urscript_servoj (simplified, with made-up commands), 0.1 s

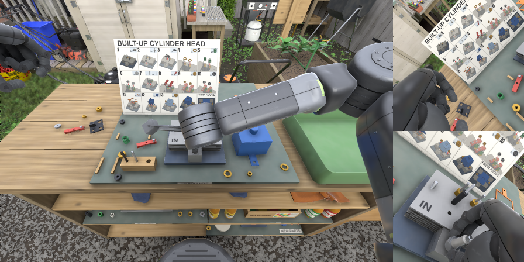R joints 105 17 -102 120 62 -87 110, 380 4 89, -1 1 -100, 100 -6 -1, 13, tips 14 32 124, 24 61 126, 6 59 124, -10 43 56, -22 42 51. L joints 121 75 -76 112 98 -92 25, 366 332 320, -1 1 -100, -97 26 1, 17, tips 17 -24 106, 17 -70 108, 6 -44 74, -10 -40 66, -22 -39 59. Torso joints 272. Base. Head 0 45. Camera 71 0 494, 68 0 -73, 0 -100 0
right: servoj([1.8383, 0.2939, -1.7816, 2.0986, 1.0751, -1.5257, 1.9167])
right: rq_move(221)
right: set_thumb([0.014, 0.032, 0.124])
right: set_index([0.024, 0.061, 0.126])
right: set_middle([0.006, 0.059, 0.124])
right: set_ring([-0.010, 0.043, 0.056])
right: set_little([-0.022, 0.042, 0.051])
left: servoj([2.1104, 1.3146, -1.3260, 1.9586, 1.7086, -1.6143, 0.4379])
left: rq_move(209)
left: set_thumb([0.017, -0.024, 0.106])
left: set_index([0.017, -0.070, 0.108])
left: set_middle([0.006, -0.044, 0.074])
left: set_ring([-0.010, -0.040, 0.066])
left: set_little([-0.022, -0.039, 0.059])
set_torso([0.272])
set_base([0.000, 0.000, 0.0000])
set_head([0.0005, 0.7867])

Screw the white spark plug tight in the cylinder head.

right: servoj([1.8476, 0.1283, -1.7979, 1.9383, 1.2579, -1.7478, 2.3206])
right: rq_move(254)
right: set_thumb([0.019, 0.051, 0.118])
right: set_index([0.022, 0.049, 0.122])
right: set_middle([0.006, 0.055, 0.122])
right: set_ring([-0.011, 0.043, 0.055])
left: servoj([2.1012, 1.3184, -1.3313, 1.9623, 1.7043, -1.6040, 0.4368])
left: rq_move(208)
left: set_index([0.016, -0.070, 0.108])
left: set_ring([-0.010, -0.041, 0.066])
left: set_little([-0.021, -0.039, 0.059])
set_torso([0.275])
set_base([0.000, 0.000, 0.0002])
